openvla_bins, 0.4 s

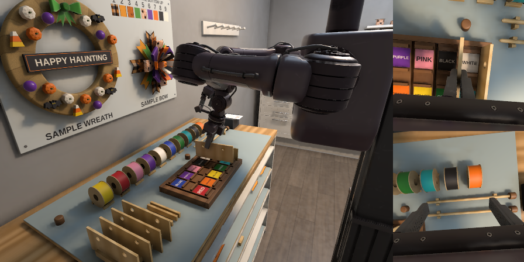R 47 -127 1169, -29 80 52, 50 -34 80, 110. L 51 62 959, -22 84 49, 50 -33 80, 5. Base. Camera 527, -3 -93 -37

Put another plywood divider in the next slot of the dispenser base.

128 128 128 128 128 128 255 128 132 130 129 129 126 1 128 128 128
